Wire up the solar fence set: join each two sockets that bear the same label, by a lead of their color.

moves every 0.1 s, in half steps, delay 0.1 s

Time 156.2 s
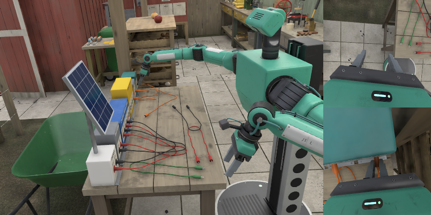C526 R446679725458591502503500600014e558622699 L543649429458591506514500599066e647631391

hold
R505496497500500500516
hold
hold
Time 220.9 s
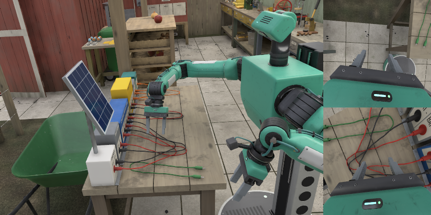C526 R480672531490591459403500524066e521629639 L543649403458591506514500599066e646632366

R531500456500462500500
R530500455500460500500
R531498456500460500500
R531498456500460500500
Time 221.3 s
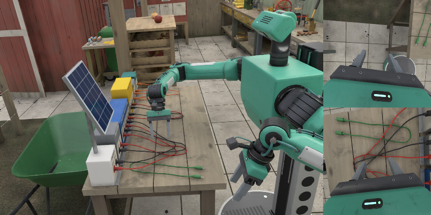C526 R487672519503591458400500492066e517630631 L543649403458591506514500599066e646632366

R531498458500460500500
R531498458498460499500
R531498458498462499500e481500449
R531498458500462500500
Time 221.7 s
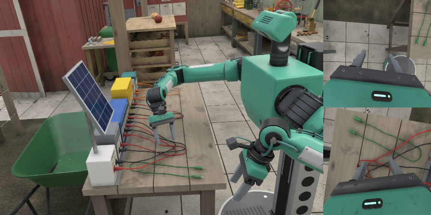C526 R492672511514591461406500466066e513632621 L543649403458591506514500599066e646632366

R529498457500460500500
R531500458500460500500
R530498459500460500500
R530498459500462500500
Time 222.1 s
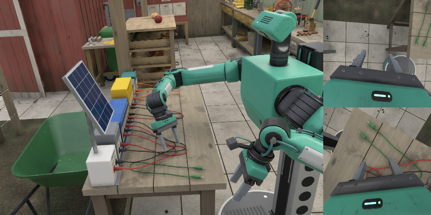C526 R499672500527591467422500437066e509632609 L543649403458591506514500599066e646632366

R528498459500462500500
R528498459500460500500
R529498457499460502500e493496432
R531498458499460502500e495492433
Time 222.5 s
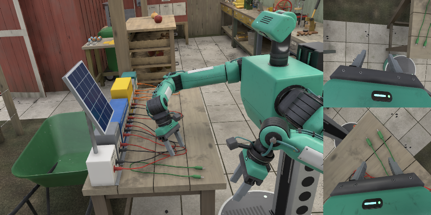C526 R505672491535591477444501417066e507632595 L543649403458591506514500599066e646632366

R535500451500462500500e498496423
R541504440500464500500e501498414
R543510440500472500500
R540518450500484500500
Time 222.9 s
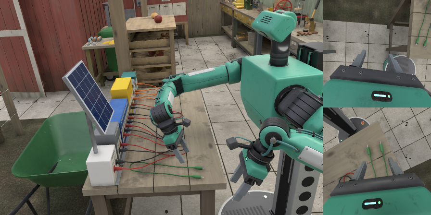C526 R513673479540591487469500405066e506631579 L543649403458591506514500599066e646632366

R529520470
R516516489497498501500
R507508498
R504502501
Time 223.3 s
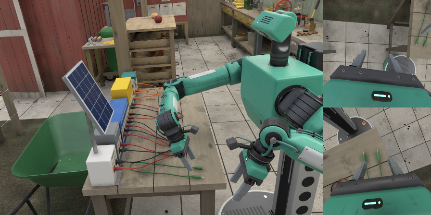C526 R518677473540591489474500403066e507634571 L543649403458591506514500599066e646632366

hold
R501498503
hold
hold
hold
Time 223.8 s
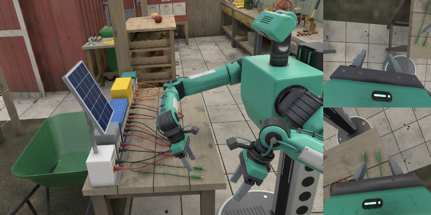C526 R518678473540591489474500404066e507634571 L543649403458591506514500599066e646632366

R499498504
hold
hold
hold
R507518498500500500460
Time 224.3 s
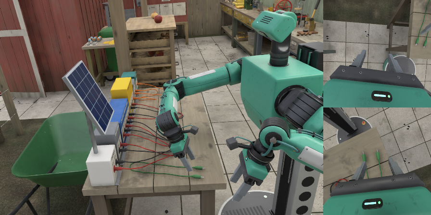C526 R517678473540591489474500404066e507634571 L543649403458591506514500599066e646632366

R512540496
R519556494501500498500
R523562493
R521552494e507524492
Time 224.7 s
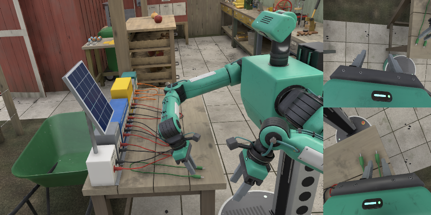C526 R520687471541590489474500404026e508638570 L543649403458591506514500599066e646632366

R516532497
R510514501
hold
hold
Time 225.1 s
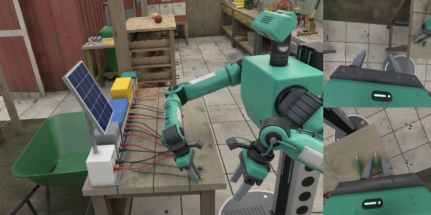C526 R522693471541591489473500404027e509642569 L543649403458591506514500599066e646632366

R504502501500500500473
hold
hold
hold
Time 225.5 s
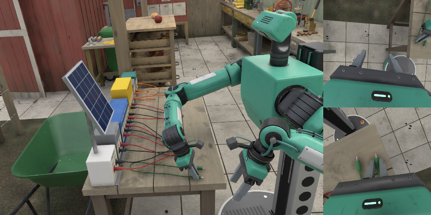C526 R522693471541591489473500404013e509642569 L543649403458591506514500599066e646632366

R504498501
R504482501
R501458503
R497428503500502500500
R495408503500504500500
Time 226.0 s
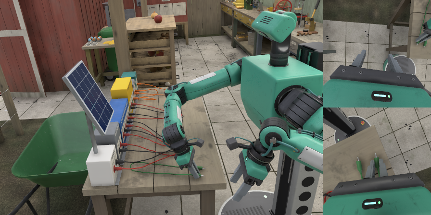C526 R523691470541591489473500404013e509640569 L543649403458591506514500599066e646632366

R491396501500510500500e491444503
R487390502501518498500e491440503
R480390502499524497500e492440512
R478392503499530497500e494448513
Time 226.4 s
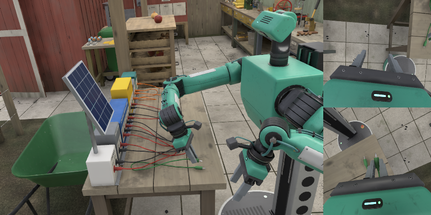C526 R521671470540591487468500405013e507629570 L543649403458591506514500599066e646632366

R479396501497534495500e496454513
R479404499497536495500e497458516
R479408499496538494500e498458518
R479408499494538494500e499458516
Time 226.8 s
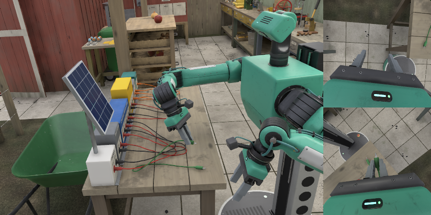C526 R516649470539589477447501415013e506619574 L543649403458591506514500599066e646632366

R479410499494536494500e501460517
R479410499492536493500e501458515
R479410499492536493500
R479412499490536492500
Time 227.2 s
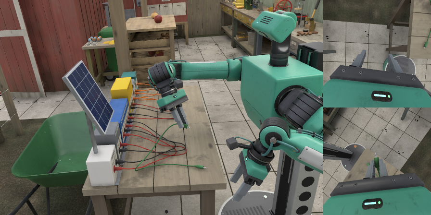C526 R511630470534586463426501432013e506609578 L543649403458591506514500599066e646632366

R481418500489534494500
R481426500489530494500
R487442500491522497500
R491462501494514498500
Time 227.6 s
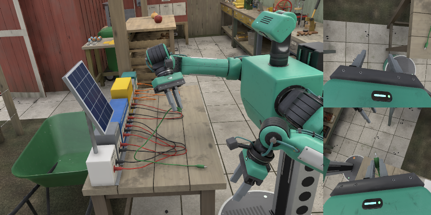C526 R506610469526581448410501456013e506602582 L543649403458591506514500599066e646632366

R497478501496508499500
hold
hold
hold
